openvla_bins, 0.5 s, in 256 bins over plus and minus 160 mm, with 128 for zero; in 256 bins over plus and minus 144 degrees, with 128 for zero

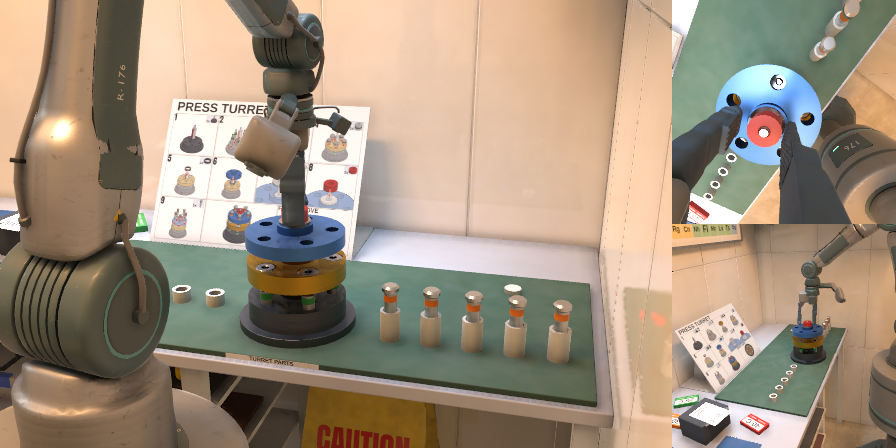R -61 -12 1121, 1 94 34, 0 34 -94, 52. Base. Camera 556, -1 -94 -34

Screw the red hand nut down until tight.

134 126 134 127 103 119 81 128 128 128
